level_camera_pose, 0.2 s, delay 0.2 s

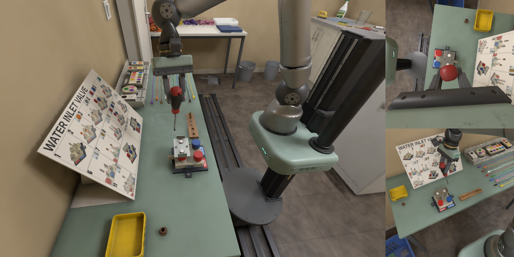R -44 297 467, 10 94 -33, -94 -2 -34, 33. Base. Camera 1379, 2 67 74, 100 -3 0
R489574367510594467406498466033 B500500500

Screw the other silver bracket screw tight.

R498576360519586453407500463023
